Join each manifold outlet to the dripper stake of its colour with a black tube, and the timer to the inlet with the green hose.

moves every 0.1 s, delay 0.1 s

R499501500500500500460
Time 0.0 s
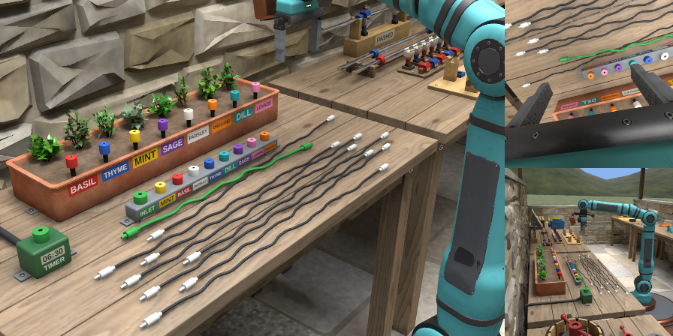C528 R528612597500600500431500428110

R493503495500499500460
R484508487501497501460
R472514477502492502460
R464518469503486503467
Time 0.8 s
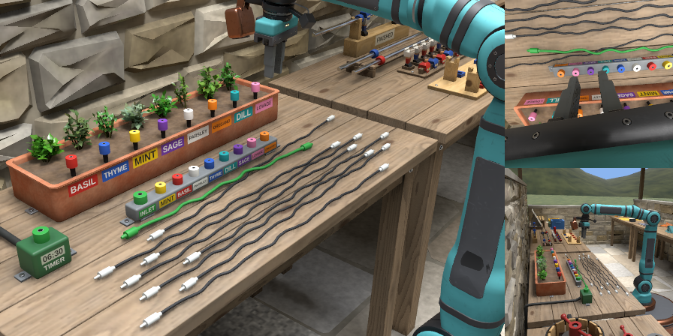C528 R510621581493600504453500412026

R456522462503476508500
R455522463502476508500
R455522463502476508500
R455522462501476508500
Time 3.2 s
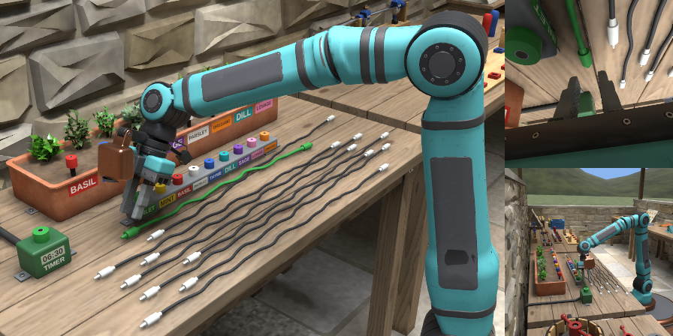C528 R440672520468587462576500436026

hold
hold
hold
R499501502
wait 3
R500502501
R500509501
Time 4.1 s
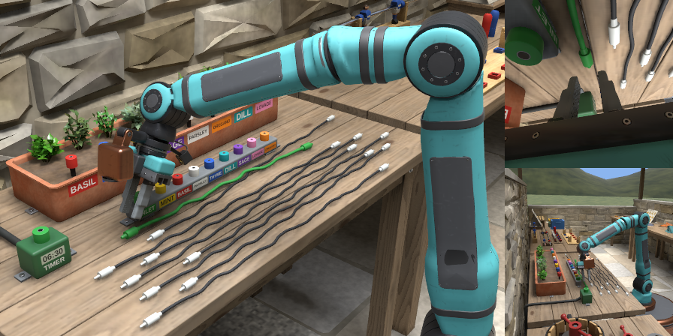C528 R440672520468587462576500435026

R501516501
R501522501
R501522501
R500521501
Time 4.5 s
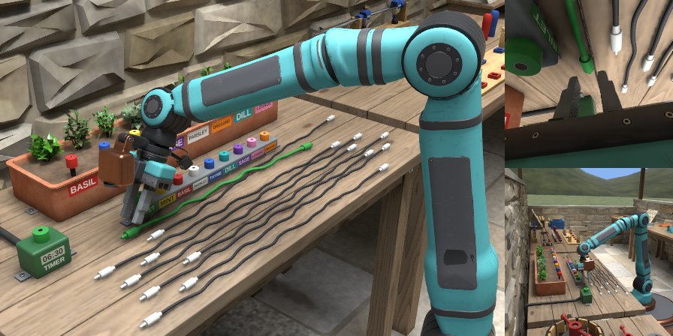C528 R440677520468587462576500436026

R500518501
R500514501
R500509501
hold
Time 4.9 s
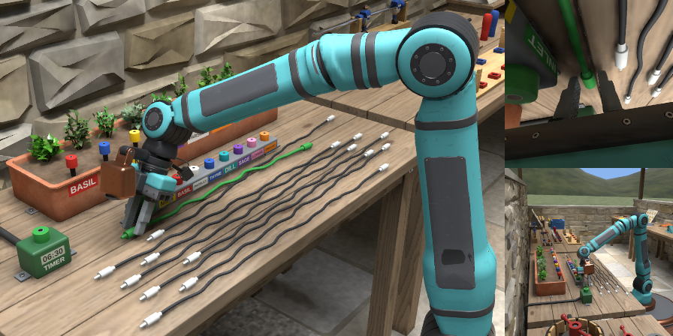C528 R440683520468587462576500435026

hold
R500501501
R500501501500500500493
hold
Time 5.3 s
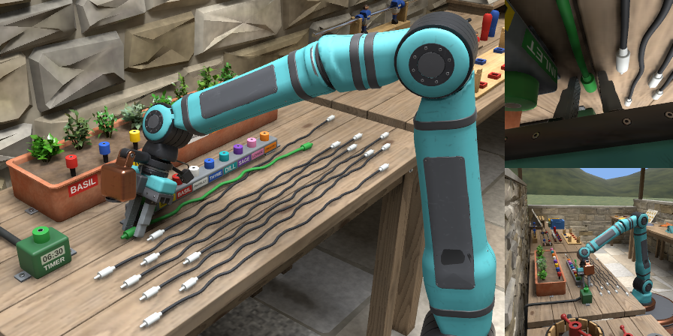C528 R440684521468587462576500435026

hold
hold
R499501501500500500481
hold
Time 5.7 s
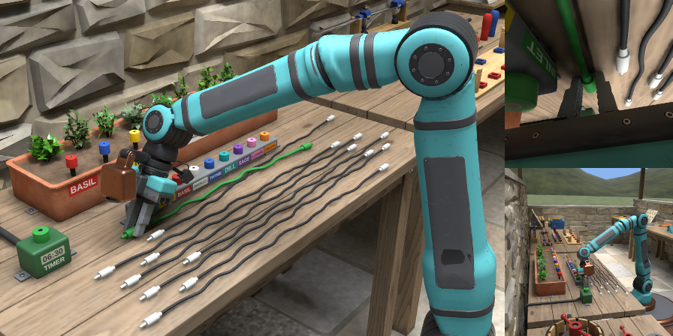C528 R440684521468587462576500435017

hold
hold
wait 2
R500489501501499499500
R500478500503498498500
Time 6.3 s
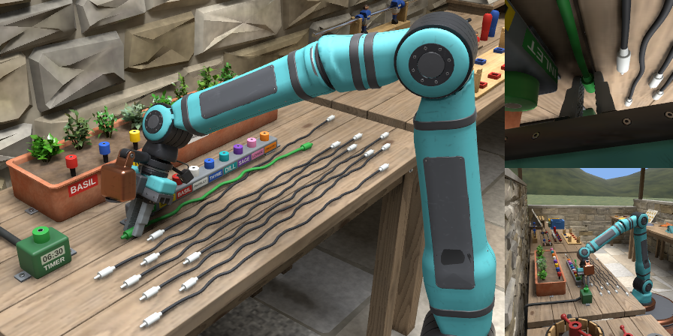C528 R440683521468587462577500436016

R499470498508496494500
R498470496514494490500
R497473493517492487500
R496474491519491486500
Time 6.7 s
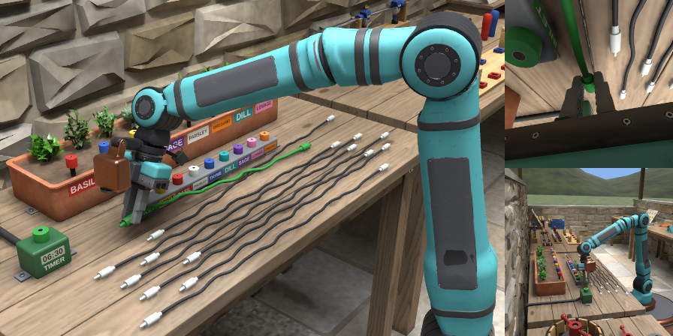C528 R439673519478594472580501441016

R496475490519491487500
R495475489520491487500
R495476488520491488500
R495477486520491488500
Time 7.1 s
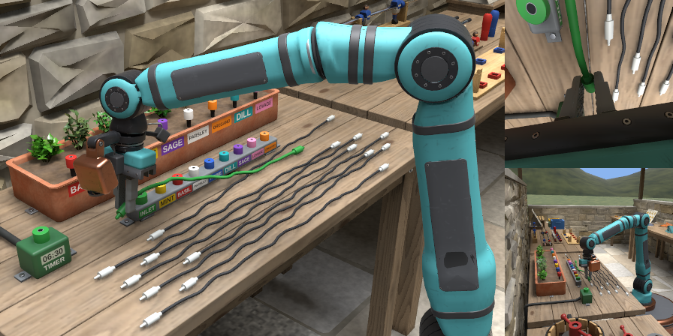C528 R438664515495600493587501450016

R494478485520492489500
R494479485520492489500
R493480484521492490500
R492481483521491491500
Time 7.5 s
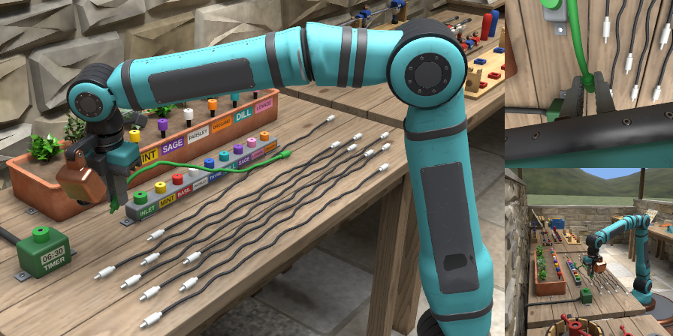C528 R436657509507598517591500459016

R491483481522491491500
R490484480522491492500
R489486479522491492500
R489488479522491493500
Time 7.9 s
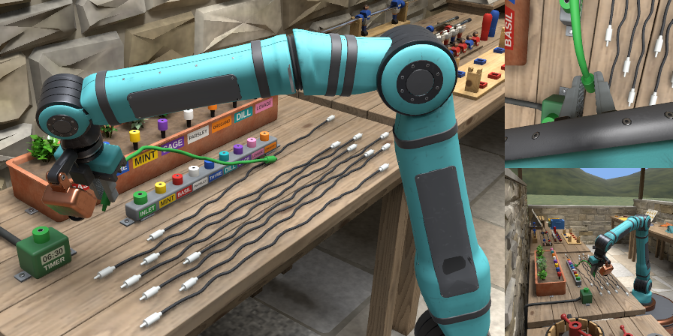C528 R433651502513590543595501469016

R488491479522491493500
R487493478522491494500
R486495477523491495500
R485498477523491495500
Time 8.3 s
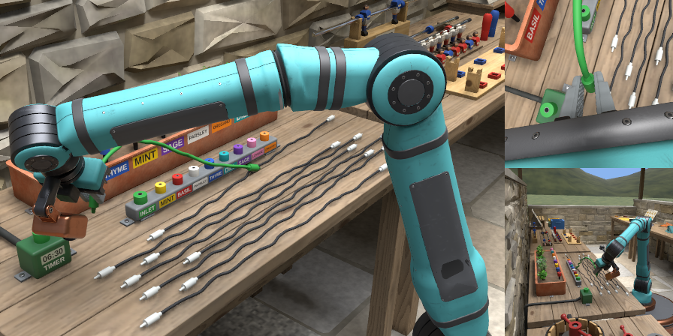C528 R429648495513574566598500479016

R483499478523491496500
R479500482522492497500
R468500492518494498500
R457501504512496498500
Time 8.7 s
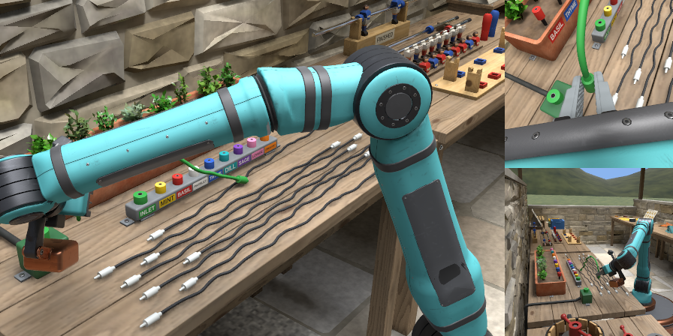C528 R422648488509555583599501489016

R453505519506498499500
R458509528
R472515526501499500500
R484518516
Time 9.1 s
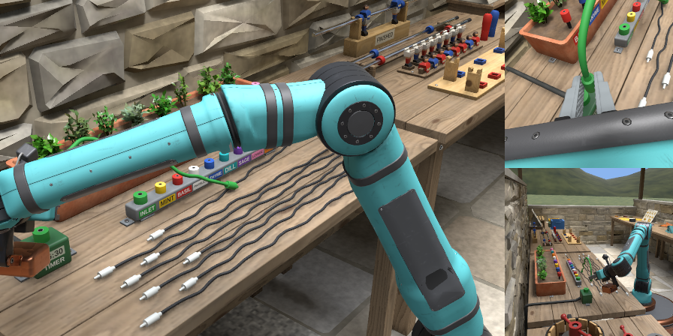C528 R407650495508550586600500490016

R494515507
hold
hold
hold
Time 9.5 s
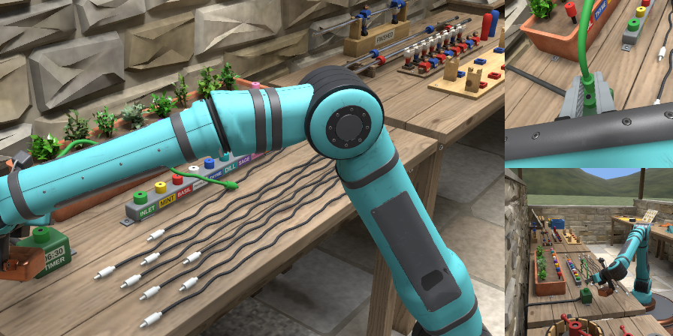C528 R406654496507550586600500491016

hold
hold
R495504501
R491508501
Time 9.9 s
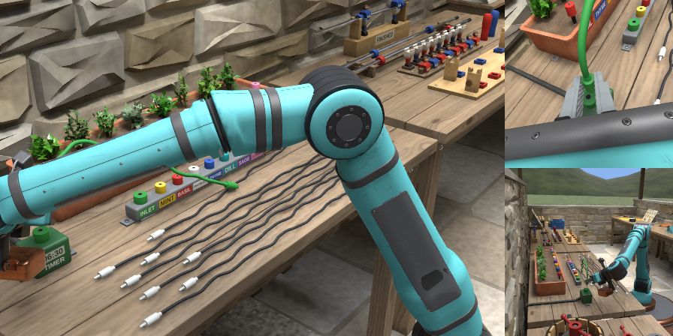C528 R406654496507550586600500491016

R491512501501500499500
R494512501
R498509501
R499507501
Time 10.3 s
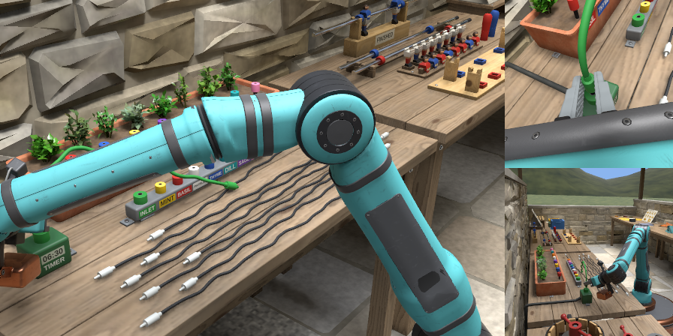C528 R403658496508549587600500491016

R500507502499500500500
R500508502
R500511503498500500500
R500515504497500500500
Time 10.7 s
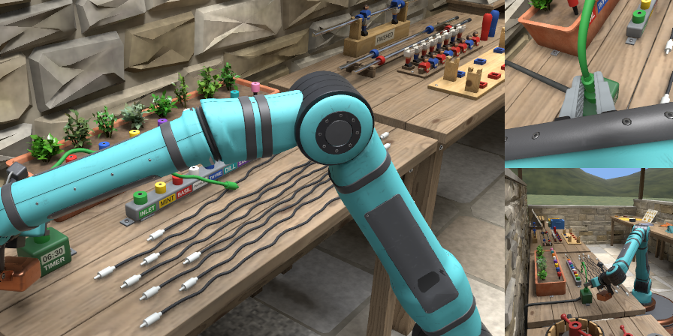C528 R403660496508550586600500491016

R500518504497500500500
R500520505496500500500
R500519505496500500500
R500520506
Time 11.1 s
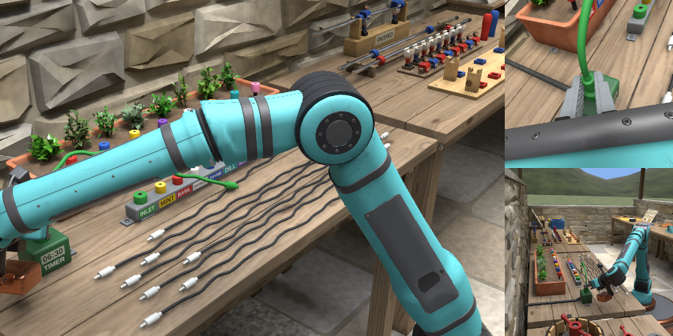C528 R403661496507551586600501491016

R500521506
R500519505
R500511503498500499500
R500502501501500499500
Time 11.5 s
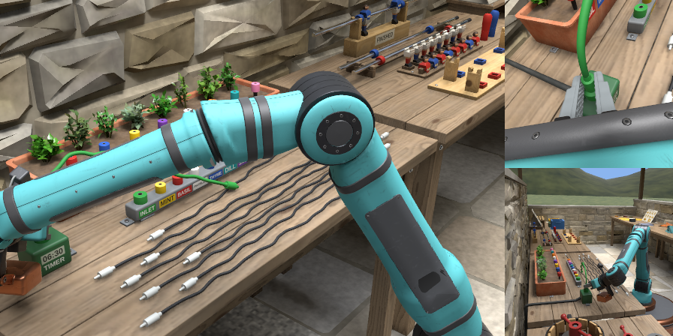C528 R403662496507550586600501491016

R500499501502500499500
R500498501
hold
hold
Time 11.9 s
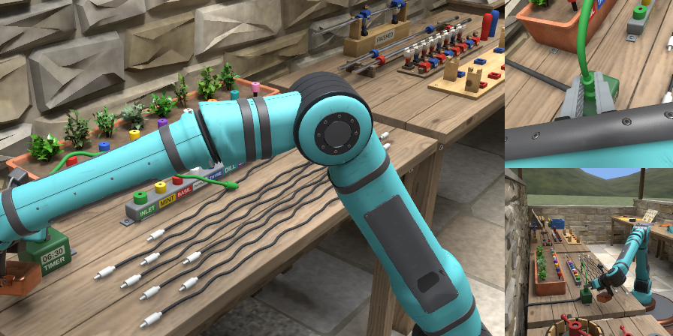C528 R403661496508549587600500491016

R500498502501500500510
hold
hold
hold
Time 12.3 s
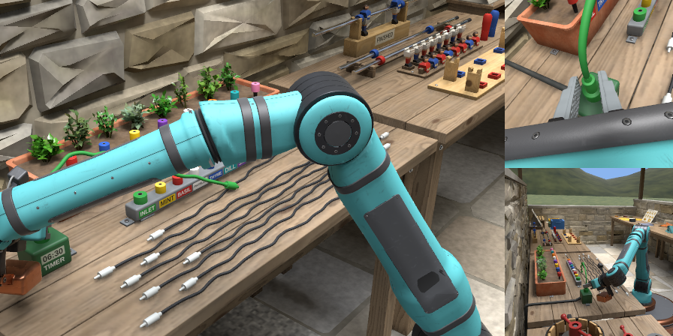C528 R403661496508549587600500491026

R500500499
R499494489
R498487477
R497477462499502503500
R497471454499504506500
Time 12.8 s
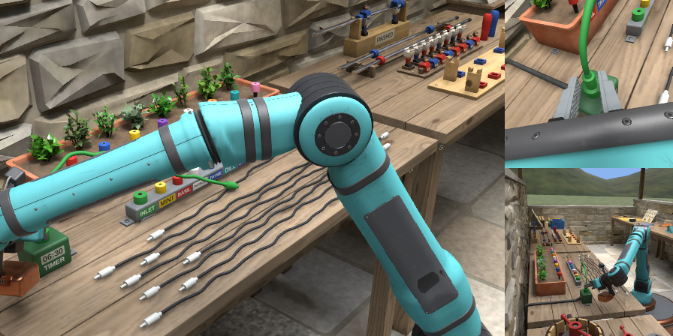C528 R403658491508549587600500491026

R499468456498508512500
R501468465497511516500
R504468476497513519500
R507467485497514520500
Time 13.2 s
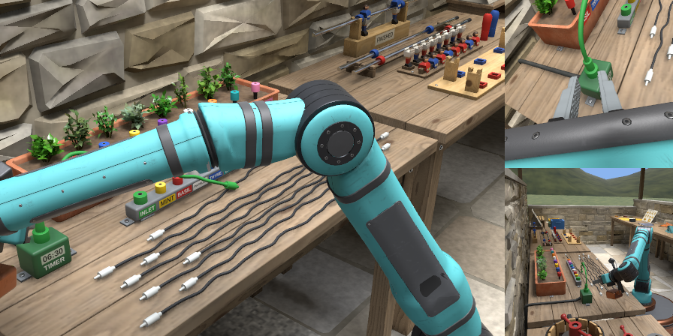C528 R402648477509552585597514482026

R510468494497514520500
R511469502497514518500
R508479505498510513500
R504489504
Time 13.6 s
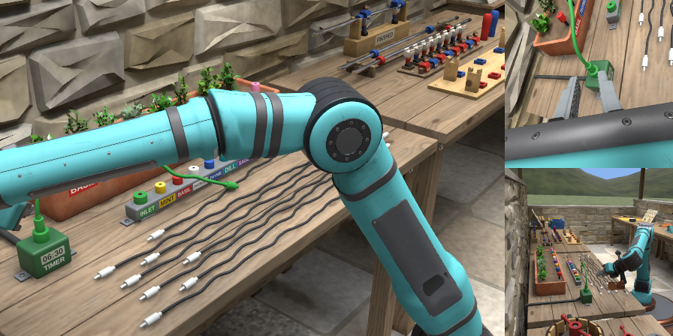C528 R406637474510557581588534466026

hold
hold
hold
R506492508498505506500
R512483514497510512500
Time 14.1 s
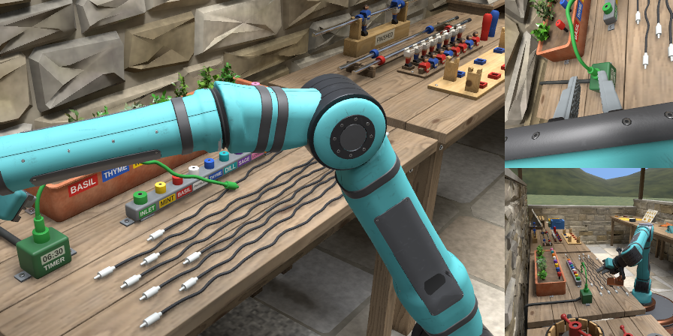C528 R406635474510558581585537463026

R519478521497514517500
R521480523497516518500
R522484525497516518500
R522487526497517518500
